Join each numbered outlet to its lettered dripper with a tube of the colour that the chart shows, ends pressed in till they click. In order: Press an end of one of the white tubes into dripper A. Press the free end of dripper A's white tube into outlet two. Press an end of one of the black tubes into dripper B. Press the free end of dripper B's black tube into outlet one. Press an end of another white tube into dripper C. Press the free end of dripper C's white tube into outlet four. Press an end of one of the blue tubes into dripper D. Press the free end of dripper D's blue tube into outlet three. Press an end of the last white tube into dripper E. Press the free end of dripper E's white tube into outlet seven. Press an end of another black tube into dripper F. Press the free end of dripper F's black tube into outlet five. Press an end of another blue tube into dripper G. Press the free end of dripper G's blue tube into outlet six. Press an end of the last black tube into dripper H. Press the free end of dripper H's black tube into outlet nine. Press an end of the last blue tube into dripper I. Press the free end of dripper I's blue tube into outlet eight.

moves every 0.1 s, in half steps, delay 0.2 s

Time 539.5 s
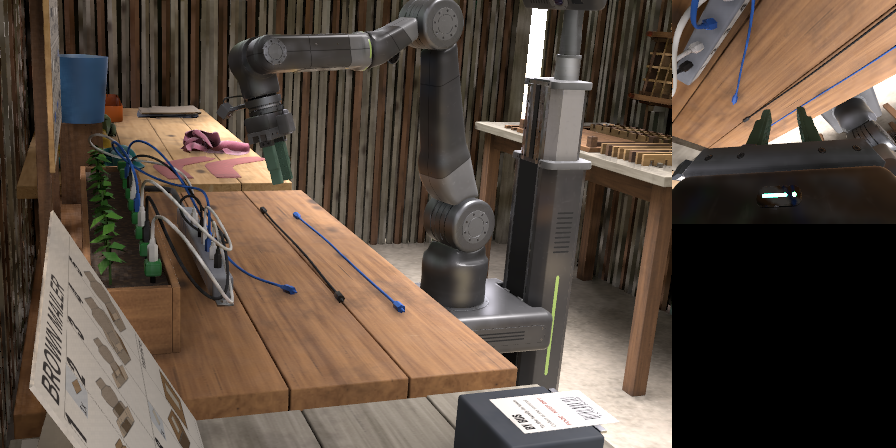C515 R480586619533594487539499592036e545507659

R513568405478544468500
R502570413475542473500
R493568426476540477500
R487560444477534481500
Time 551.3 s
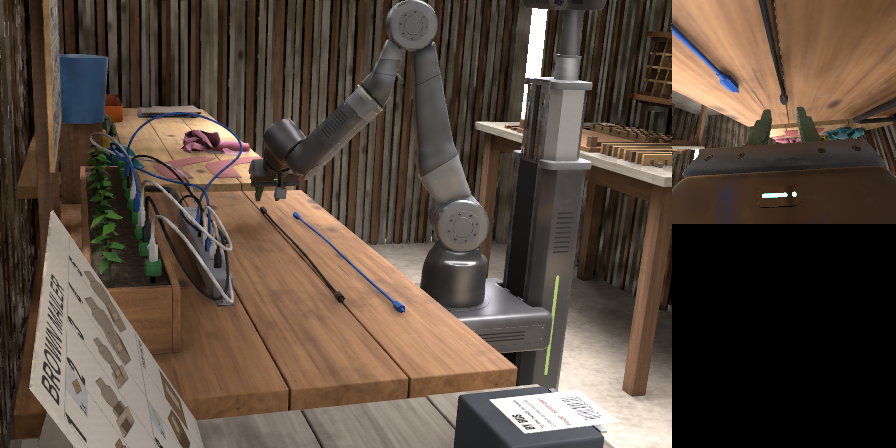C515 R463613721479571567404500471036e539508675

hold
hold
hold
R497504513500498500486
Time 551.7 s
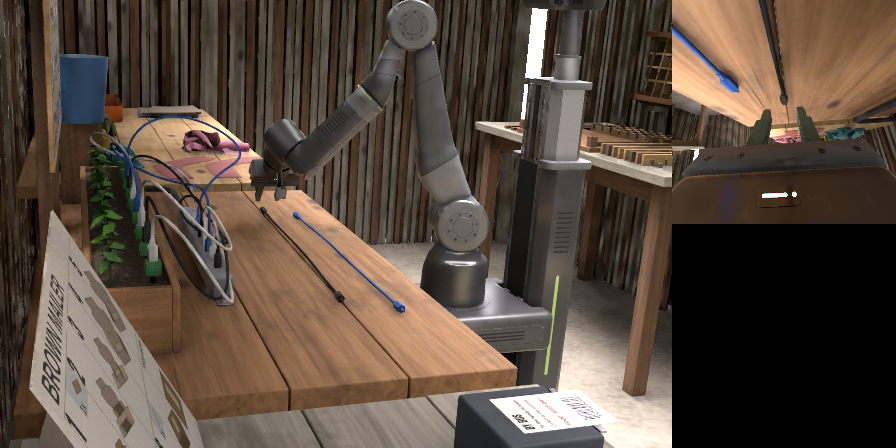C515 R463613721479571567404500470036e539508675

R492510527
R489522533
R489530533500498500500
R493532524
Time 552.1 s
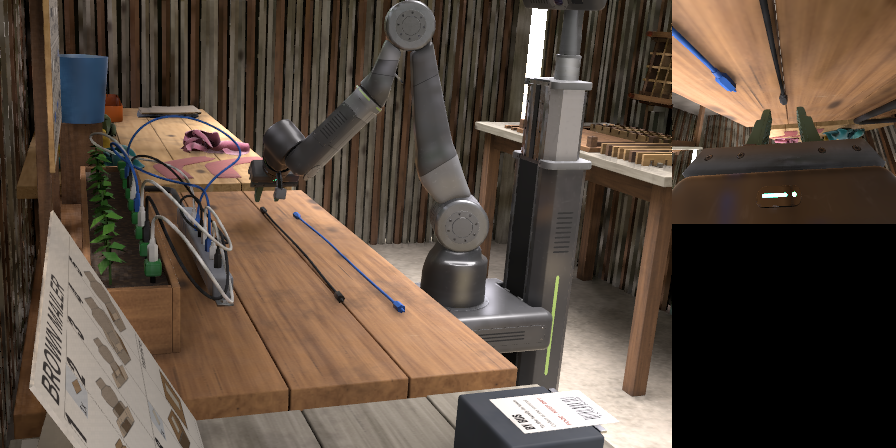C515 R461616726479571567405500470023e536509677

R497526513
R499518506
R500510502
R502504500
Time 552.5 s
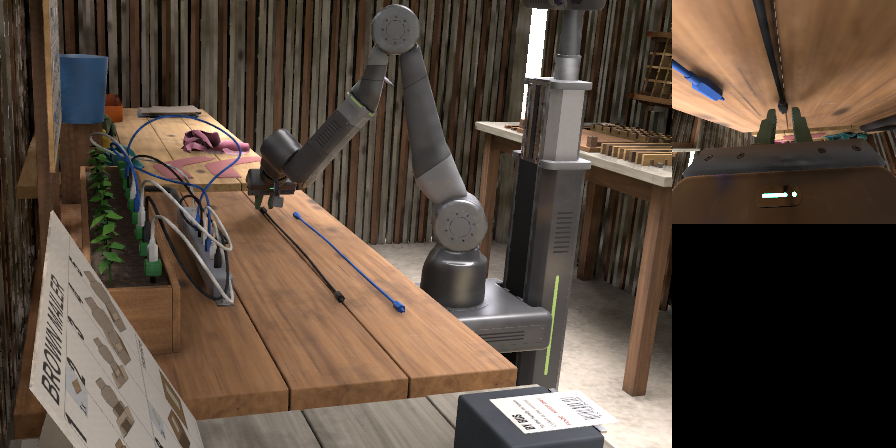C515 R460622730478571567405500469022e530511680

hold
hold
R502498500500500500478
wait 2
R500500500
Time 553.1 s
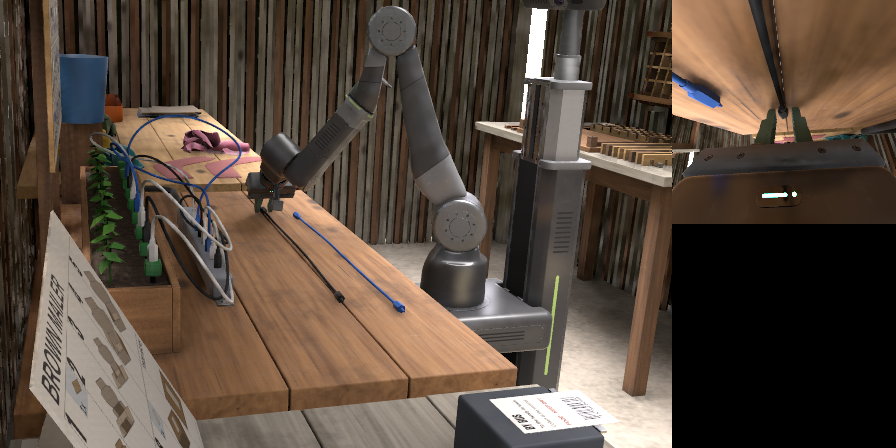C515 R460622730478571567405500469022e530511680

hold
hold
hold
hold
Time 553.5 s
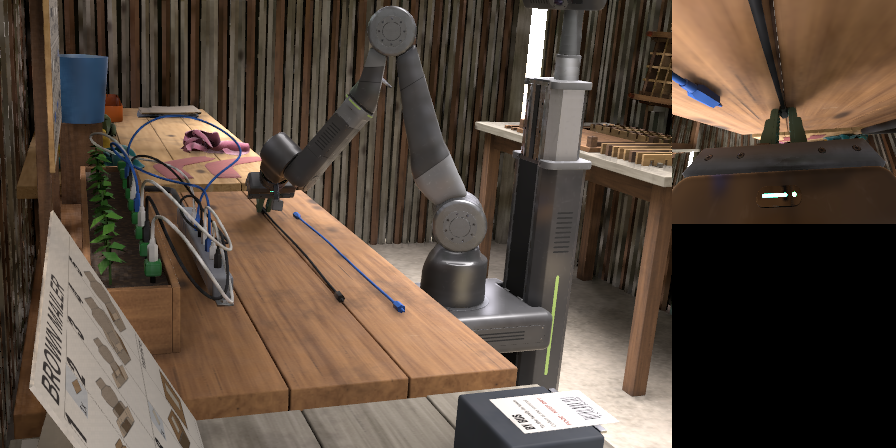C515 R460622730478571567405500469012e530511680

R502476500
R500452498499502502500
R495428497493514512500
R491416496485526524500
R481404490475536533500
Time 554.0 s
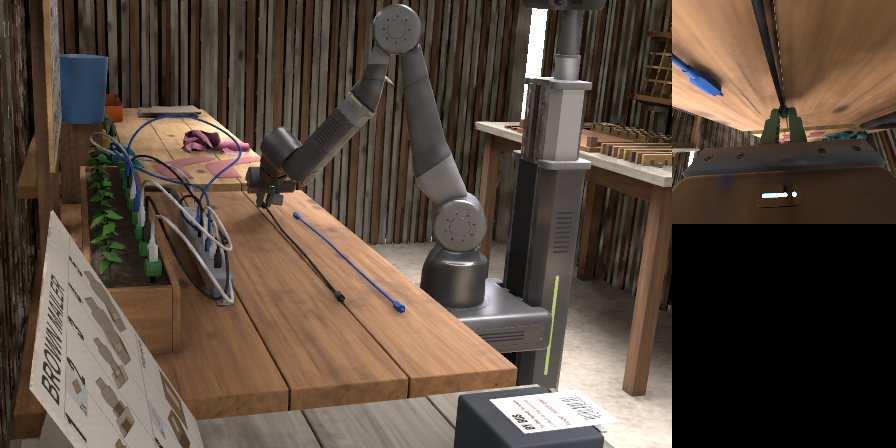C515 R460613729478572566404496473012e536509679

R472396486467542536500
R459396481460540538500
R447402477455538537500
R436408472452534534500
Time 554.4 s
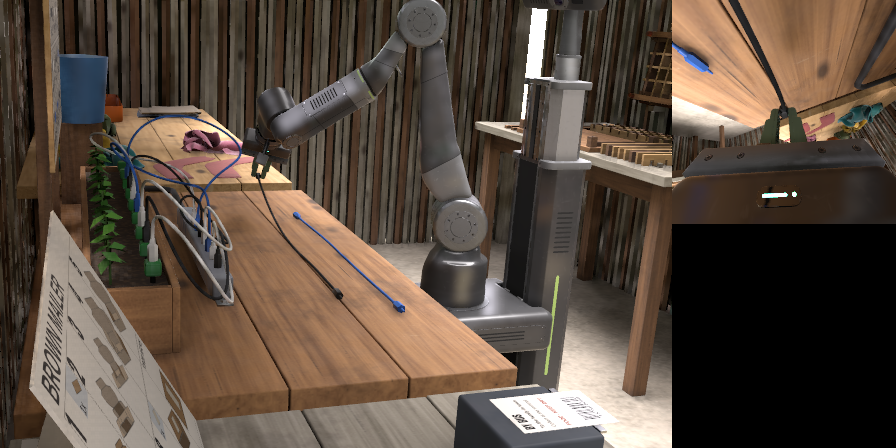C515 R455595727477579557404472500012e548505677

R424414464448528531500
R410426459445522529500
R402436457442518526500
R395452455441512522500
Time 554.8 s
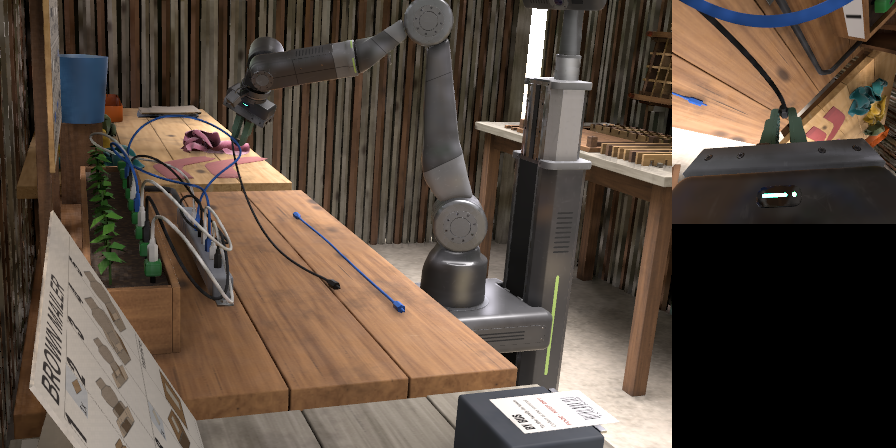C515 R440576721467589532417456535012e545506678

R390464450442504517500
R387480448442500514500
R387496446441496510500
R391516447440490508500
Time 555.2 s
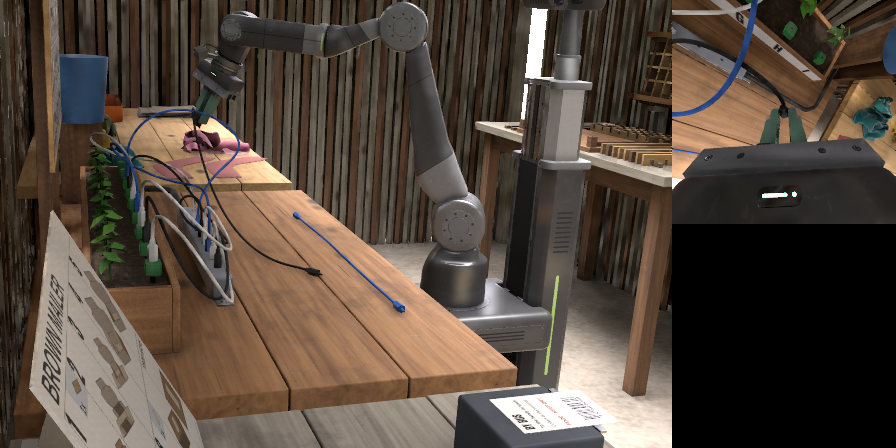C515 R417566710455589497426465558012e528512683

R399532447442488505500
R417550454447488500500
R435564460454488498500
R456566471471492499500
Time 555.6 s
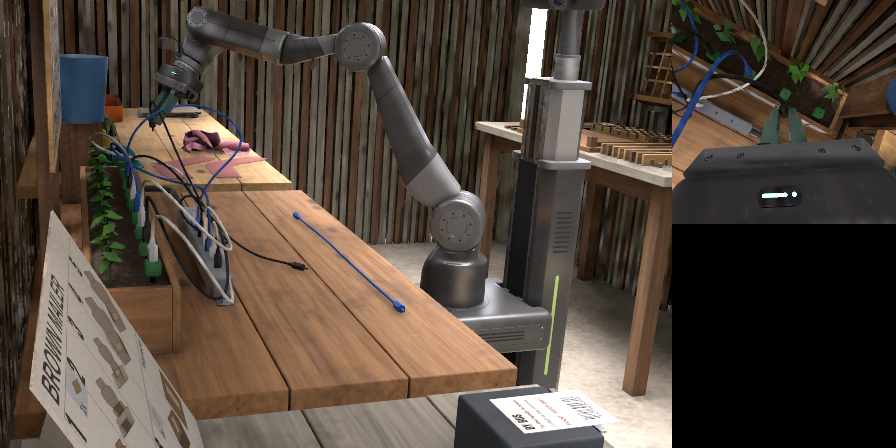C515 R392572698455576454423492563012e506526691

R476560483
R489544490
R497530495
R501516498
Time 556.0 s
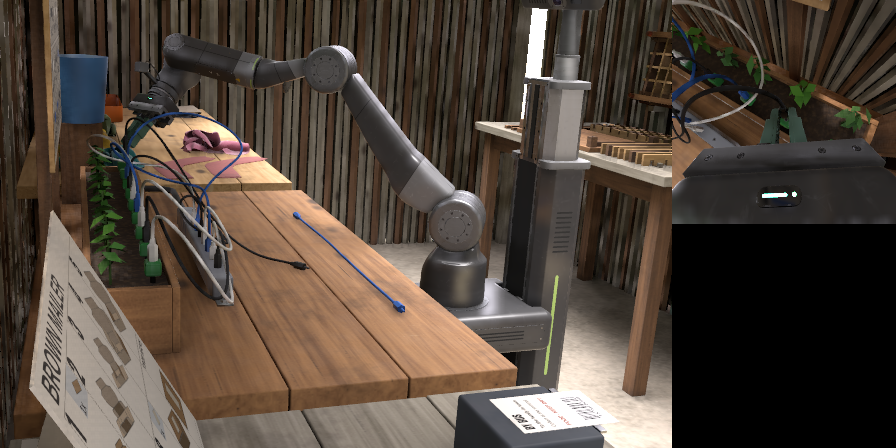C515 R385583694457570443420501560012e498534694

R502506500
hold
hold
hold
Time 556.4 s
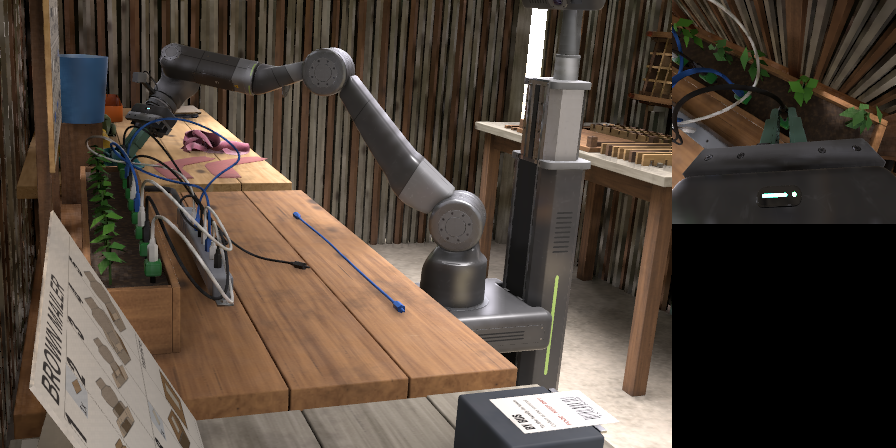C515 R385586694457570443420501560012e498534694

hold
R503498497
hold
R503496497
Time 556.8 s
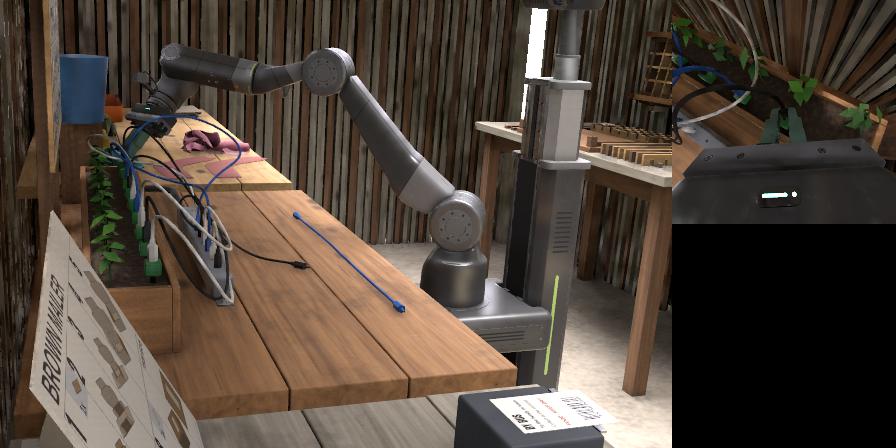C515 R385586694457570443420501561012e498534694

R503496497
hold
hold
hold
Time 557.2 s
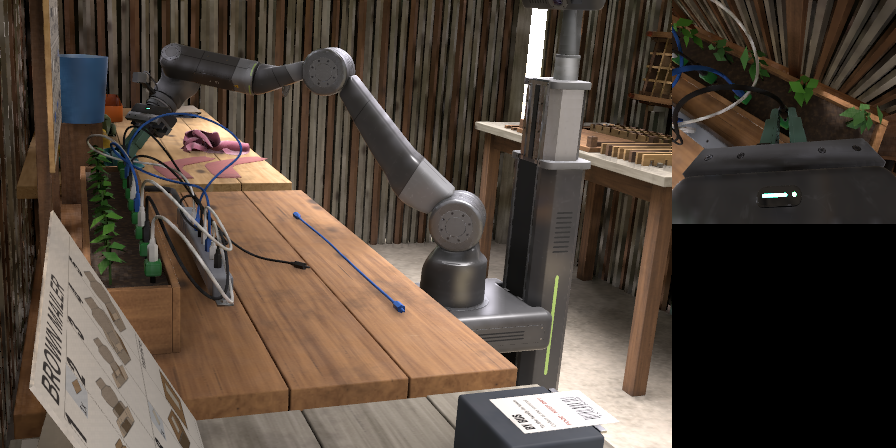C515 R385586693457570443420500561012e498534693

hold
hold
hold
hold
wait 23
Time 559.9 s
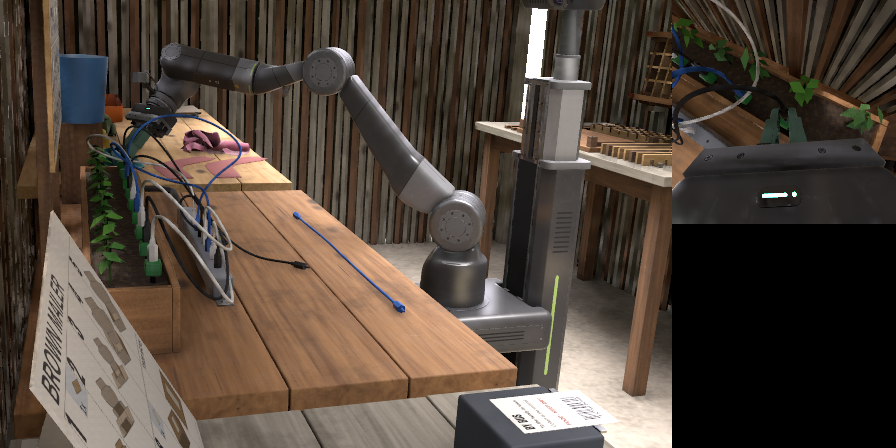C515 R385586693457570443420501561012e498534693

hold
R502504501
R505512503
R504516501
R504514499502500500500
R502516500
R501520498
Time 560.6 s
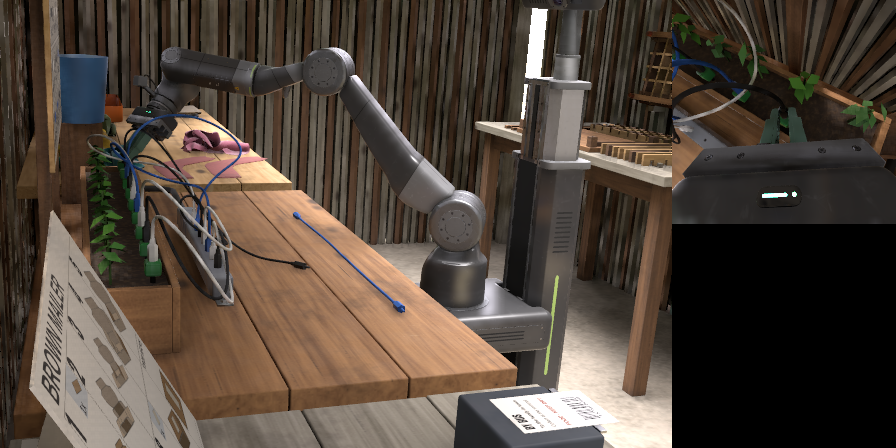C515 R385589694457570443420500561012e498534694

R501524498
R501526498
R501522498
hold
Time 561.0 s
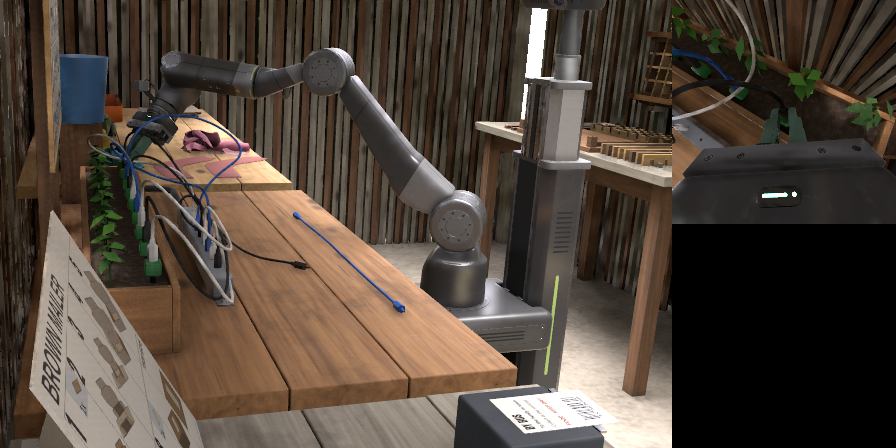C515 R385591694457570443420500561012e497535694

hold
hold
hold
hold
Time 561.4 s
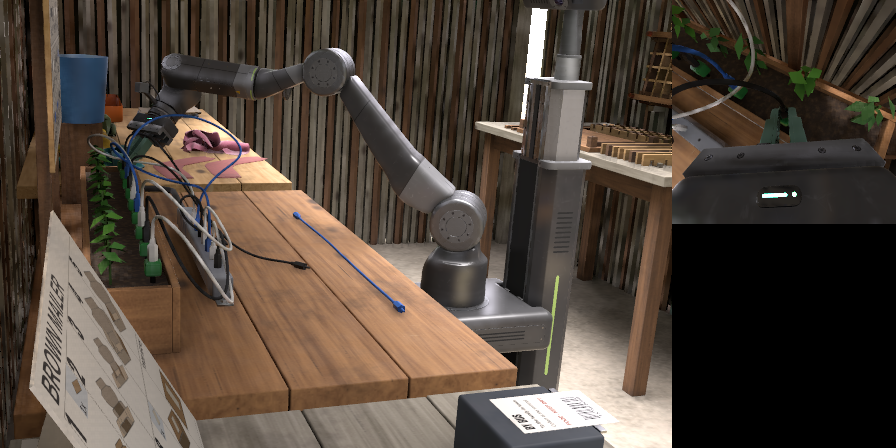C515 R385591694456569443420499561012e497535694

hold
R501514498501500498514
R501510498501500498509
R501506498
R501502498503500497513
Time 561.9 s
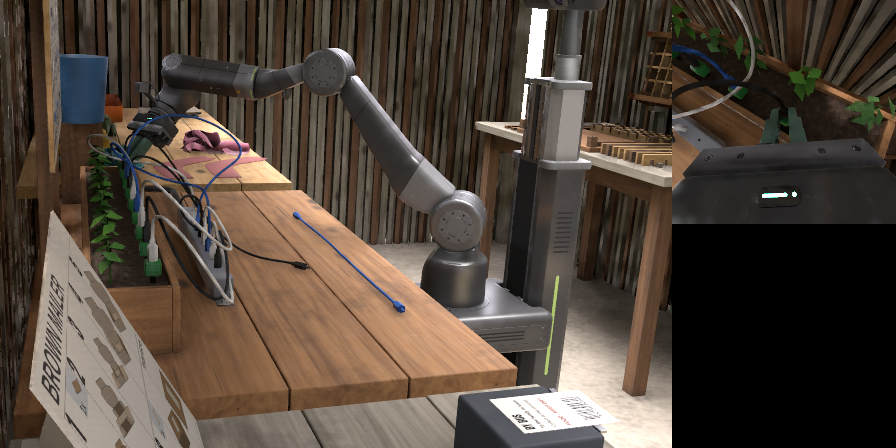C515 R385592694456569443420499561013e498535694

hold
R502492501500500500500
R511482512
R522464526
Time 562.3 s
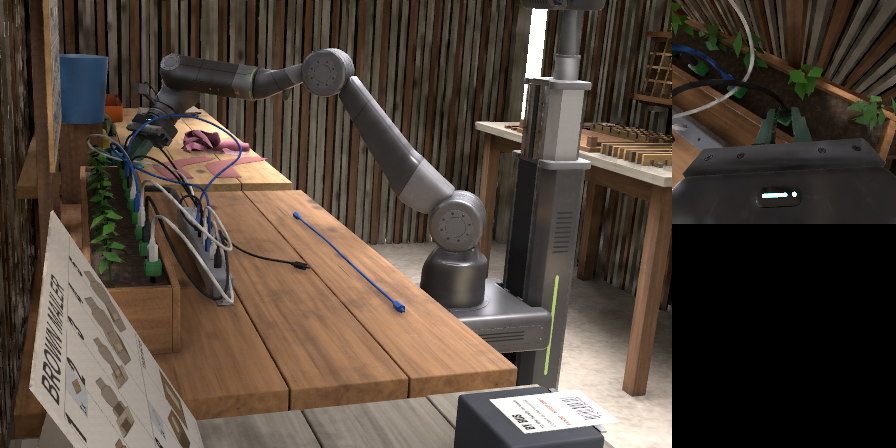C515 R385592694457570443420500561026e497535694

R535446537
R543438545500500500506
R557426552
R571418557500500500504
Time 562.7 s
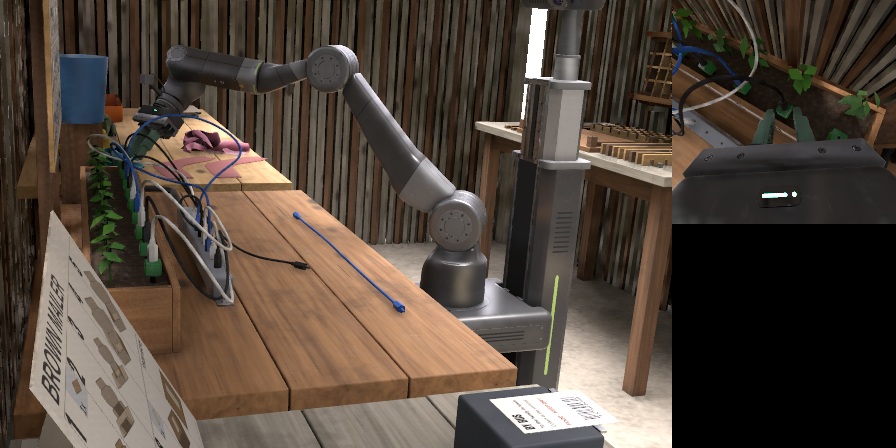C515 R392582701457570443420500561032e503531697

R588414551
R602418540502500500500
R616428522505504495500
R624442502510510489500
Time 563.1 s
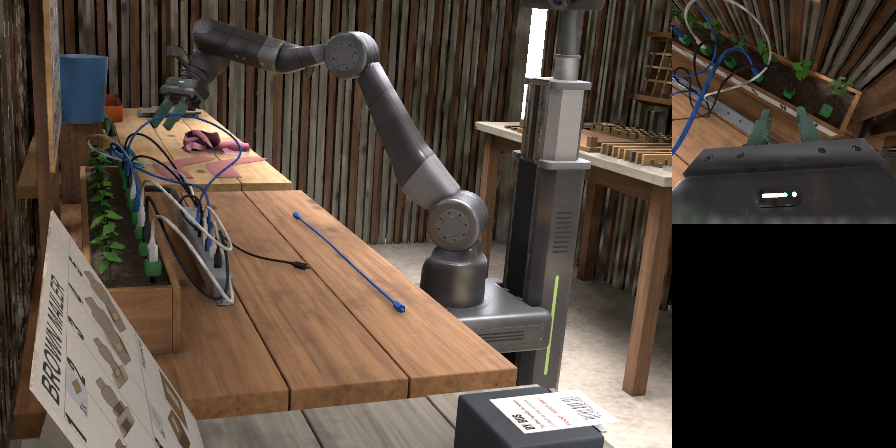C515 R409565712457570444421500561036e517521699

R626464479518520481500
R625486463524530472500
R617504446527536465500
R608518436526538461500
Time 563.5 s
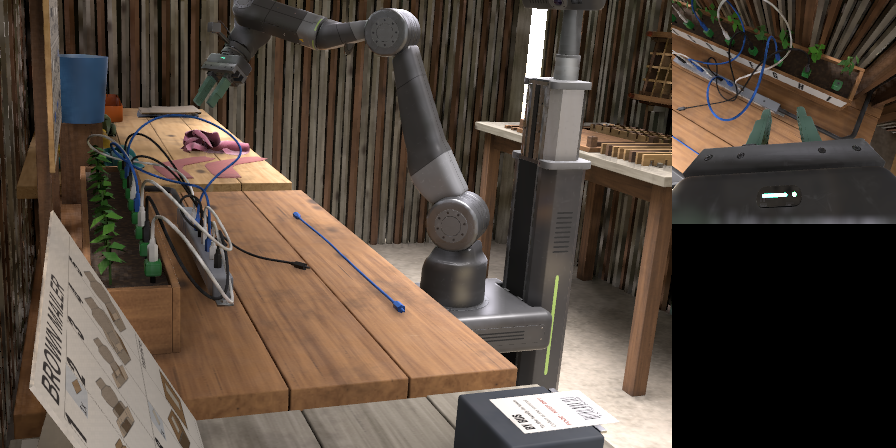C515 R435557710459581458430502572036e541508688

R598530428523538460500
R589538422520538461500
R577544414515540458500
R569548410512540456500
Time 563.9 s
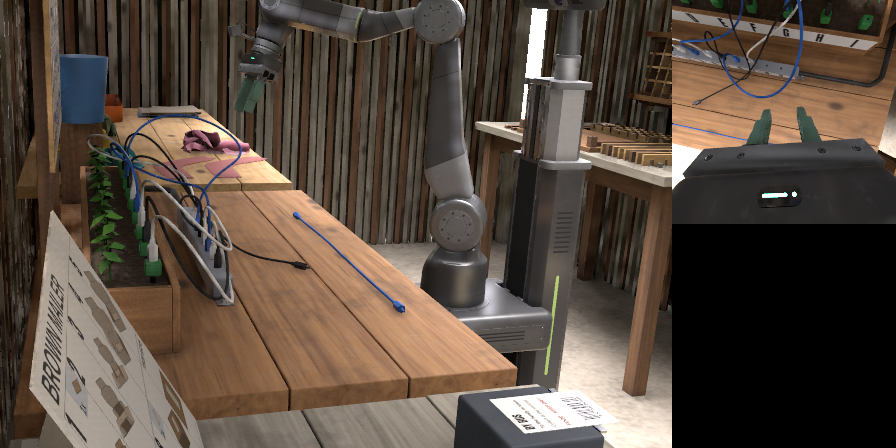C515 R457563695476595482454505589036e559503678

R560554406510538455500
R554556403506538455500
R544562397502540454500
R537566395498542455500
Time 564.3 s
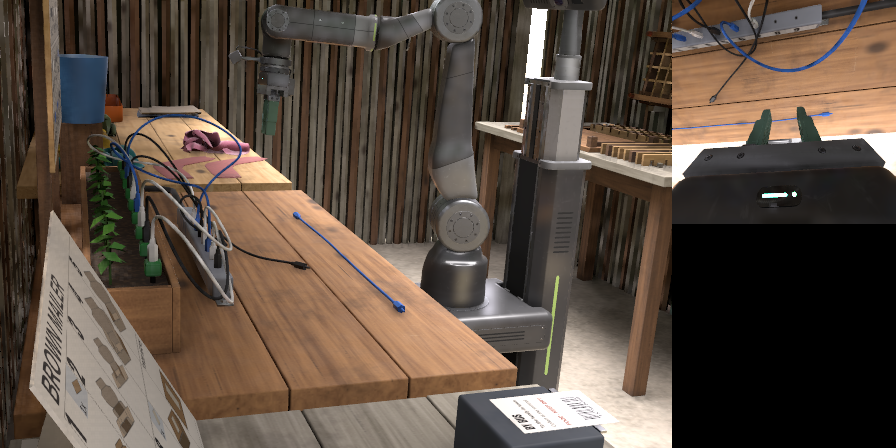C515 R470574676504600493484508598036e559503674

R532568392494540456500
R530568392492540457500
R526572391488542456500
R522576392484542457500
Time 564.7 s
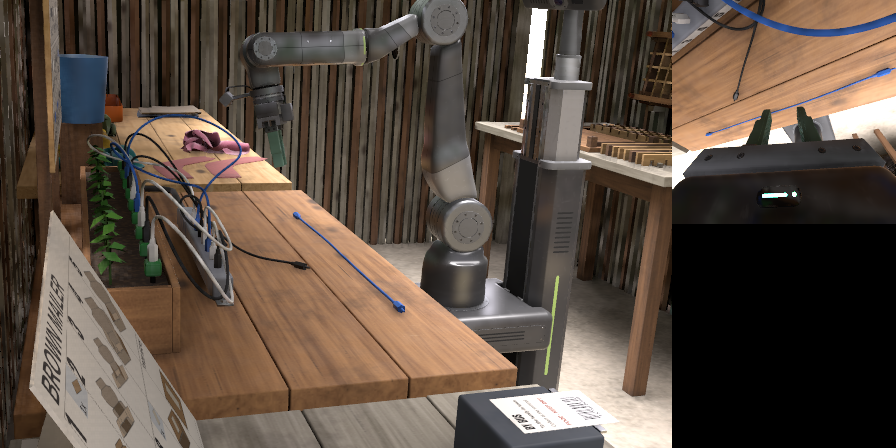C515 R477588653532594485517510598036e547506669

R518574401483540461500
R515570414482538465500
R513562431482532473500
R509554451485526479500
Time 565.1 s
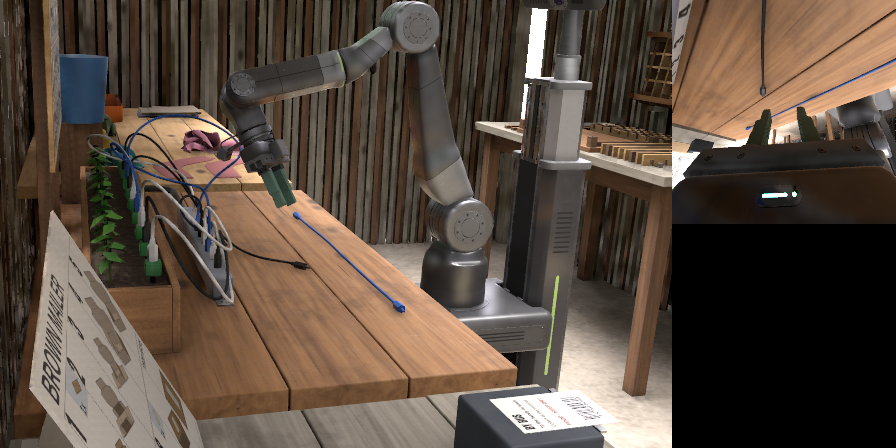C515 R481603633550579464548510587036e533511664

R505538470491516488500
R505526487
R503512495
hold
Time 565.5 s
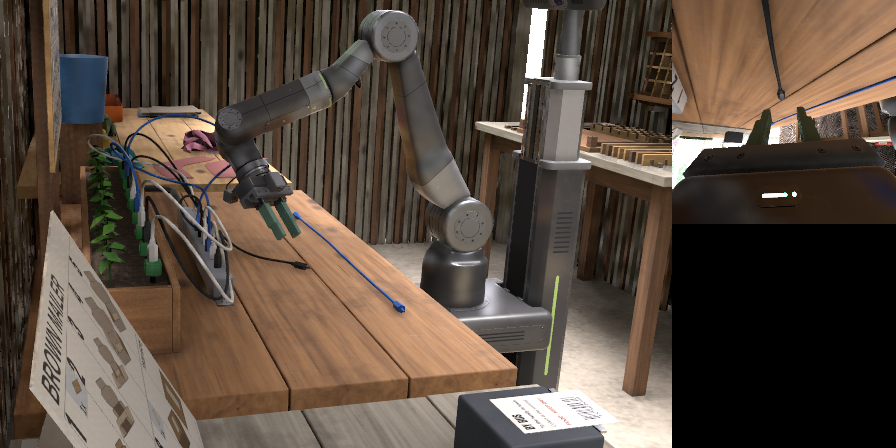C515 R482612626553571453559510580036e526514662

hold
R502500500
R503500497500500500486
R512504491501500498500
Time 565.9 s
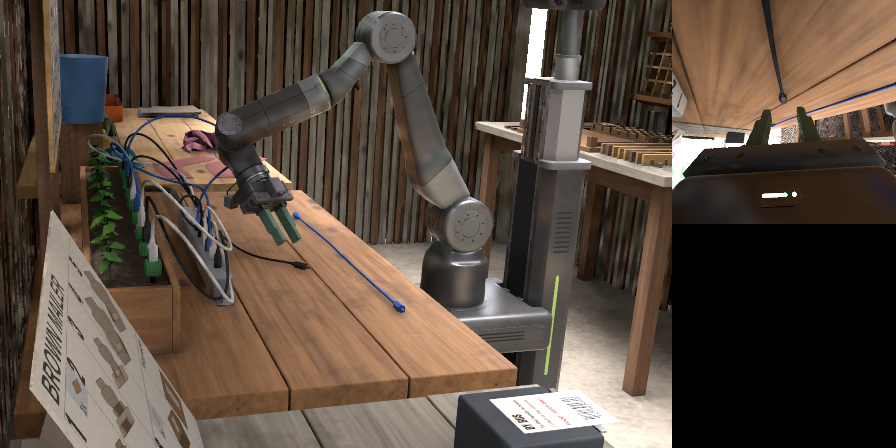C515 R483613625553571452559510580036e526514662

R521512483505500495500
R525522476508498492500
R525530476510498489500
R520532481
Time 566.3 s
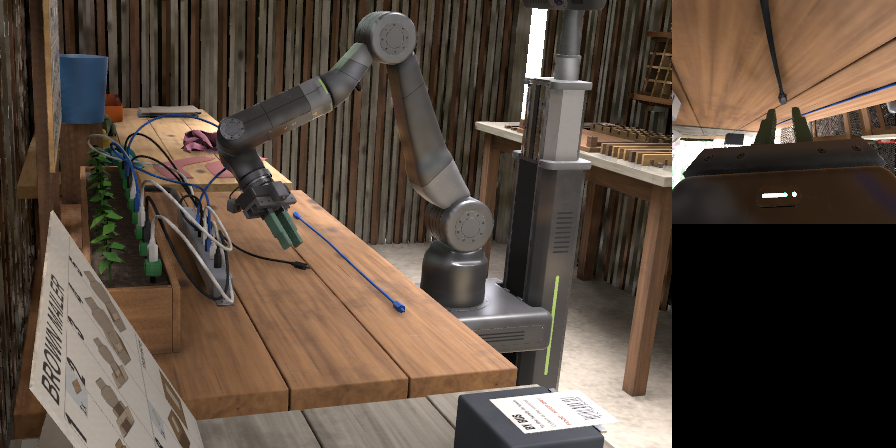C515 R486616622555570455559505581022e525515659

R512528489503500497500
R505518497
R504510499
R502504501
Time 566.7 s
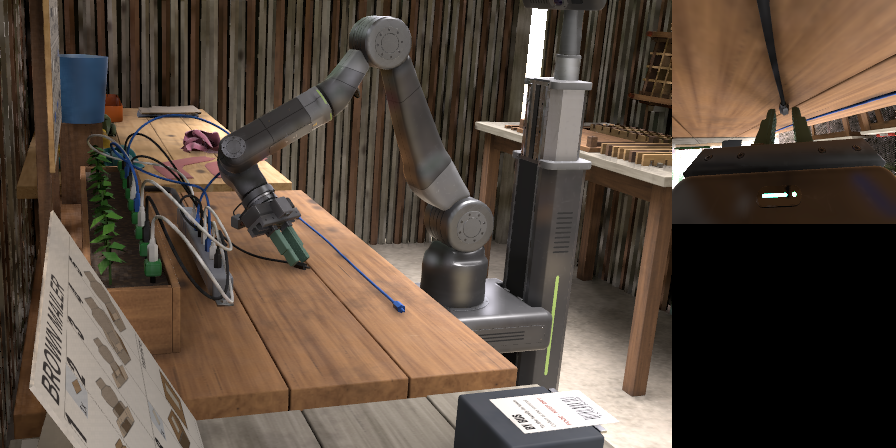C515 R489622619558570458559500581022e522517656

hold
R500500502500500500478
hold
hold
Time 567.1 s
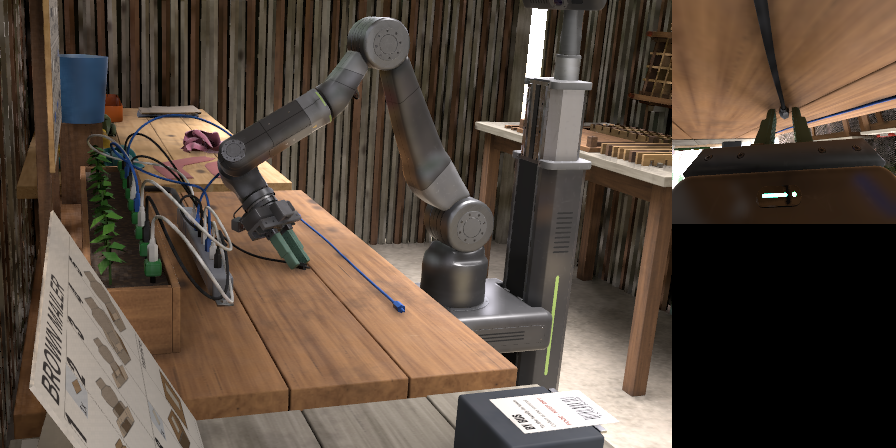C515 R489622619558570458559500581022e522517656

R502498500
hold
hold
hold
hold
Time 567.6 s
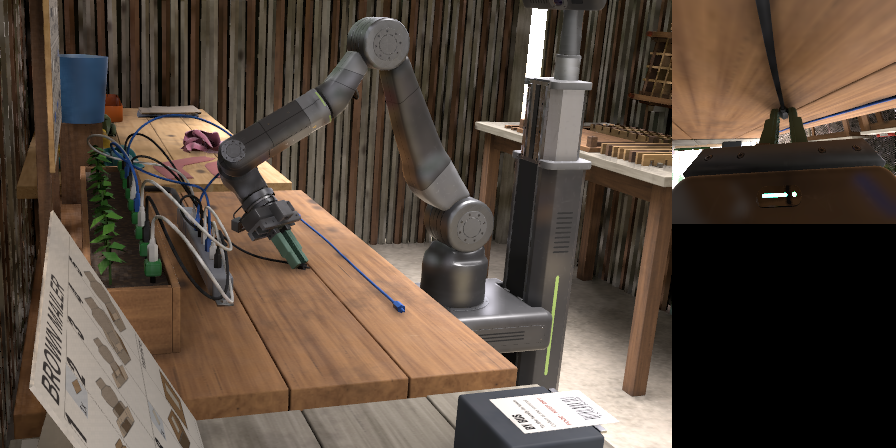C515 R489622619558570458559500581013e522517656

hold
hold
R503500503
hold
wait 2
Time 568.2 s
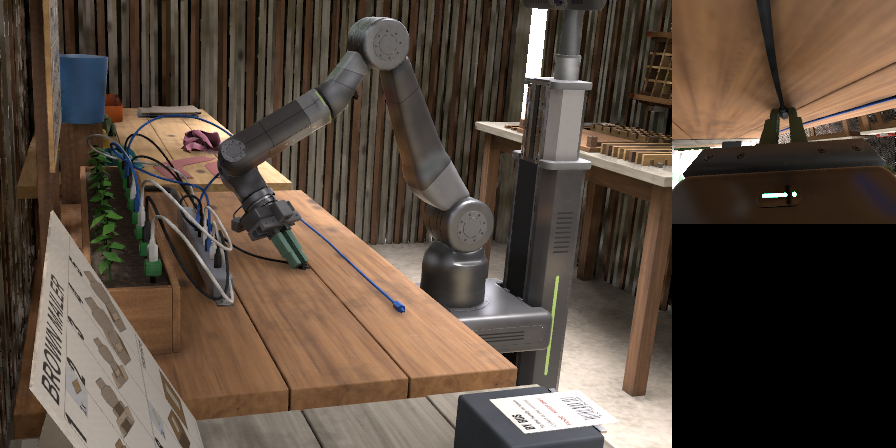C515 R489622619558570458559500581013e522517656

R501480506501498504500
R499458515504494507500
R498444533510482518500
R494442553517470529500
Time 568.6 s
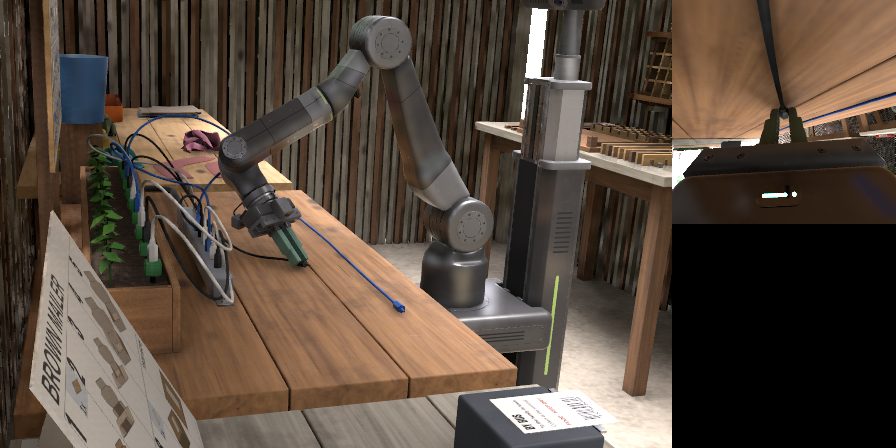C515 R489618620557572460557501582014e525515657

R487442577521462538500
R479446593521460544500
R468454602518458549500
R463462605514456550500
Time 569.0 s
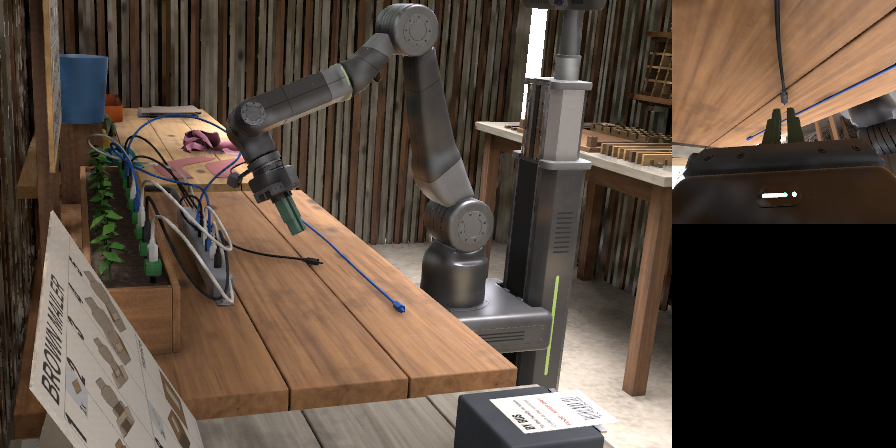C515 R485605638539591486531501595000e540508662

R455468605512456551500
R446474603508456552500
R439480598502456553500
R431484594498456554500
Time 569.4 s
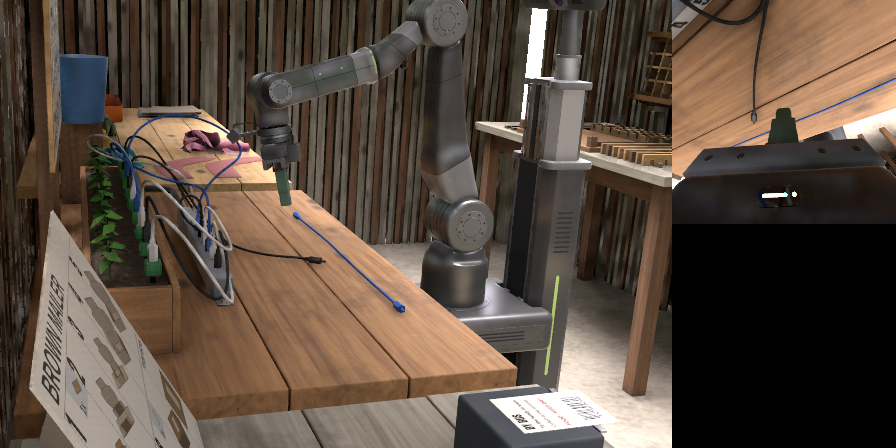C515 R476600657510599498503501600000e554504670

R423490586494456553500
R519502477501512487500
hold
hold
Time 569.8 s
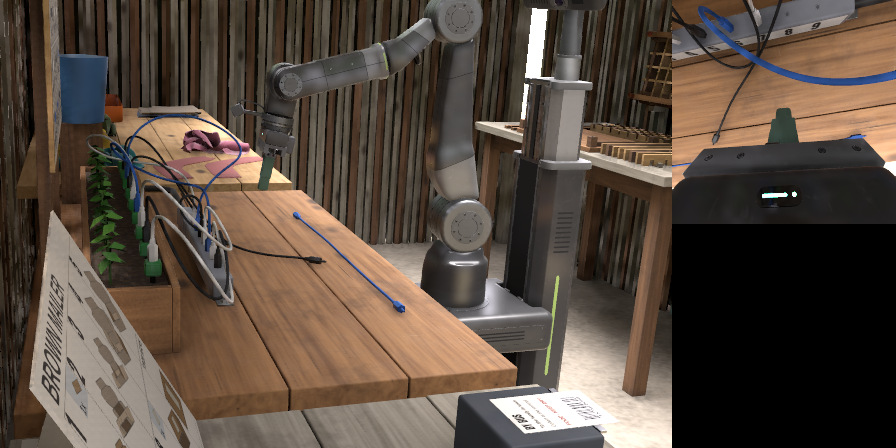C515 R470598665495600497491502600000e559503673

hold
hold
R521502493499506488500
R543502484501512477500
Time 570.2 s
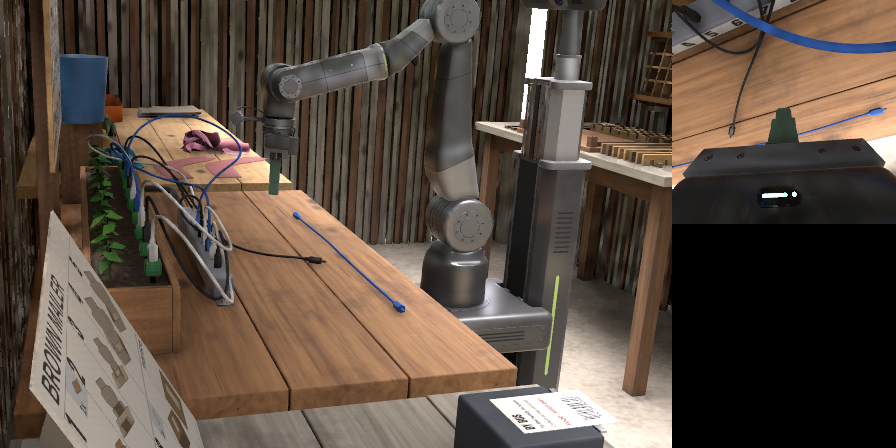C515 R471598664496600498492501600000e558503672

R560506468502518465500
R569512451500524455521
R562522430498528445500
R550528414495530442536
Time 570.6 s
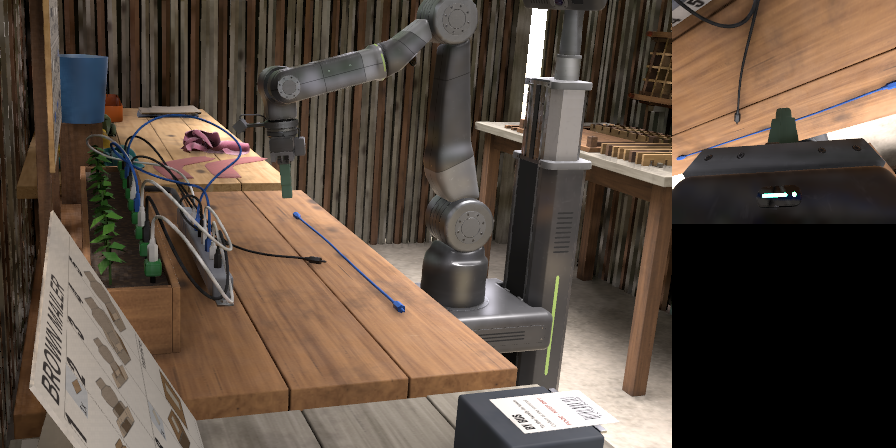C515 R482600658520598498505501600000e554504670

R531534411490530441500
R516536418487530445500
R501536434488526456500
R495532450488520466500
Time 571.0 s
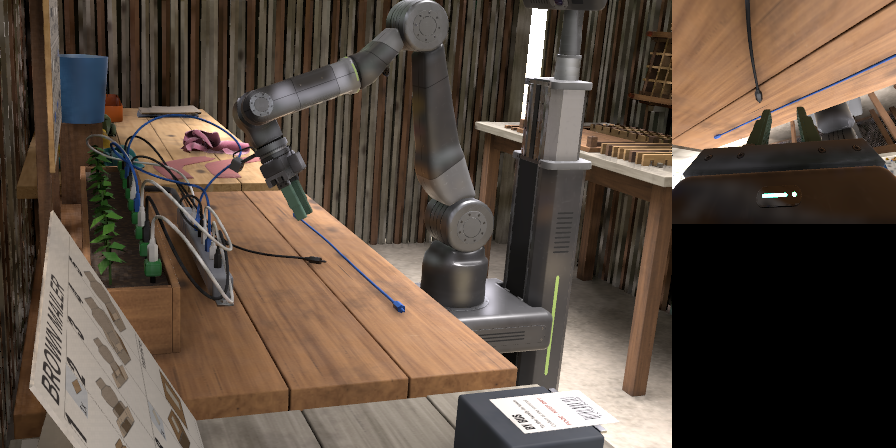C515 R490606640556582484527500596036e535510662

R491526469491512479500
R490520484
R496510493
hold
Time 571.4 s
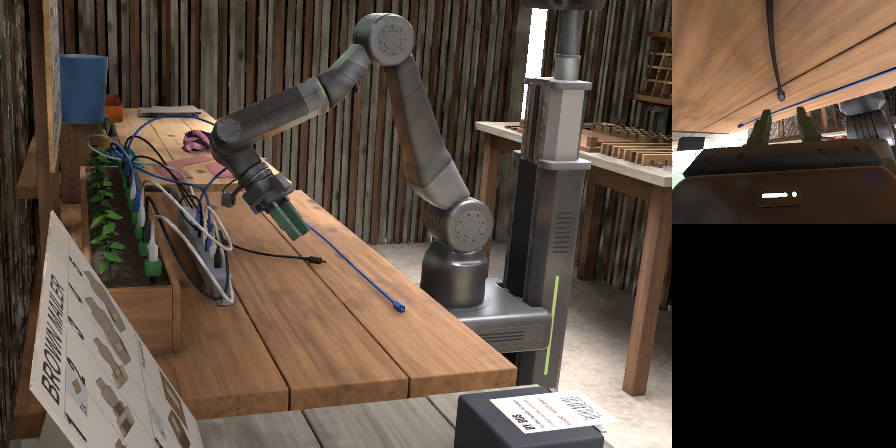C515 R488613632567570474536500593036e523516659

hold
hold
R514506497500500500486
R527512492
R534522488
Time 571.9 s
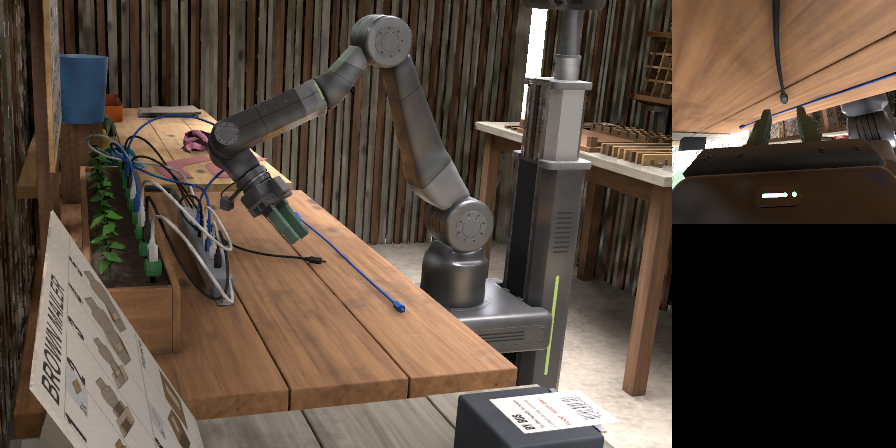C515 R488613632566570474536500593036e523516658

R534530488
R527532492
R516526496
R506518499
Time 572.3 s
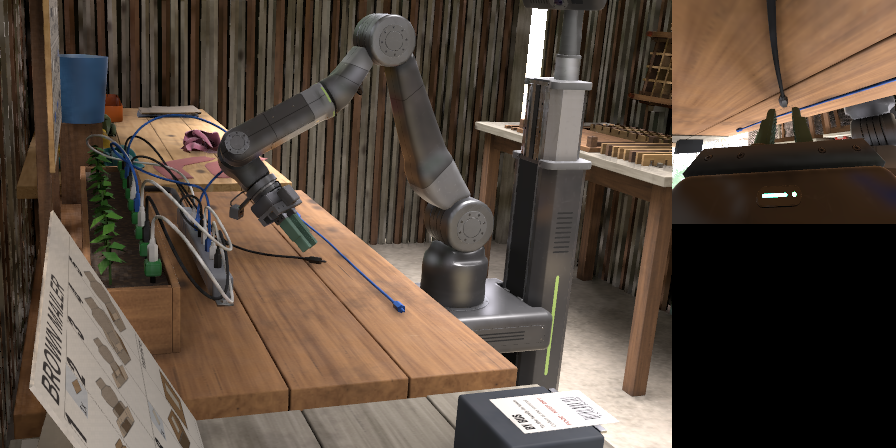C515 R494619630567570474536500593022e524515657

R504510499
R502504500500500502500
hold
hold
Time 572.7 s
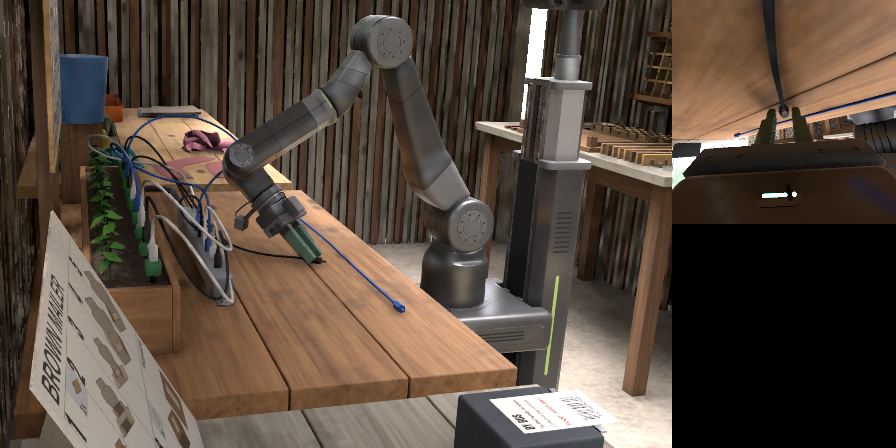C515 R496622629567570474536500593022e523516656

R502498501500500500478
hold
hold
hold
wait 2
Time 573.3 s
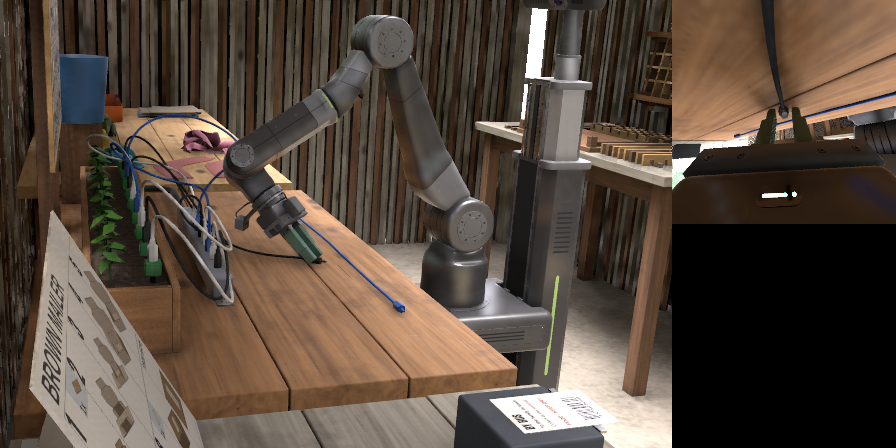C515 R496622629566570475536500593013e524516656

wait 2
R499480506501498504500
R497458515502494510500
R493442532507484523500
R486436555510474535500
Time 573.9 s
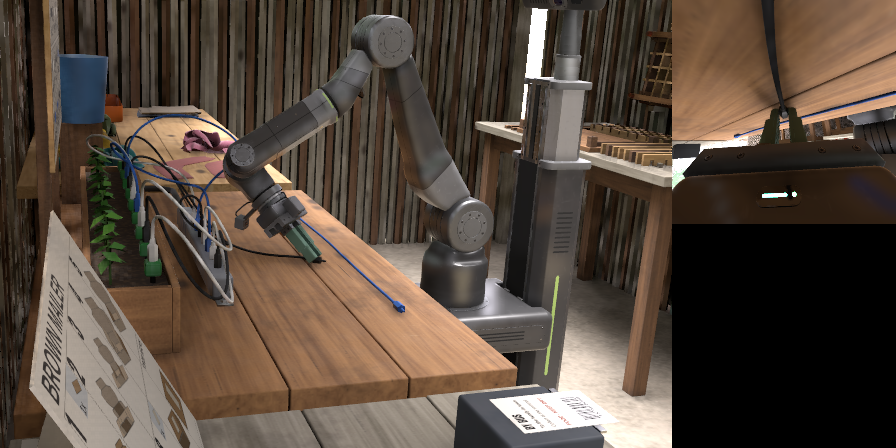C515 R495619630565572476535500594013e527514657

R474436576510468545500
R462444593510464551500
R452452602507462556500
R442460604503460557500
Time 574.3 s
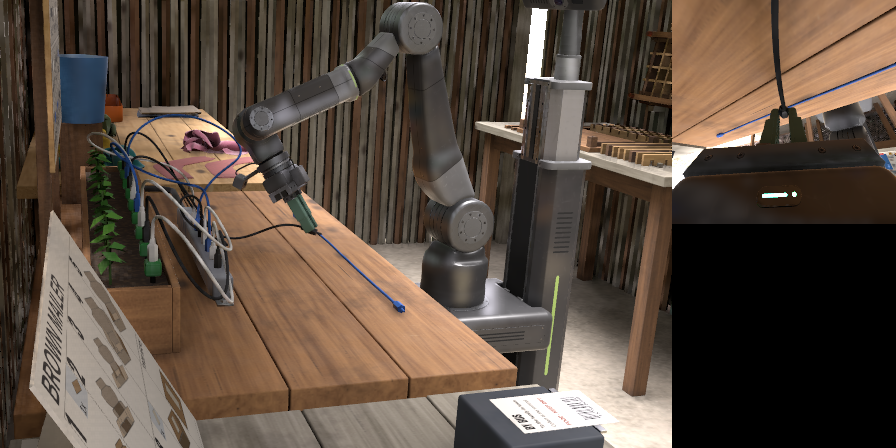C515 R491606643546588491516501599013e545507665

R431470602499460558500
R422478596497462556500
R414484590493462557500
R406490581488460556500
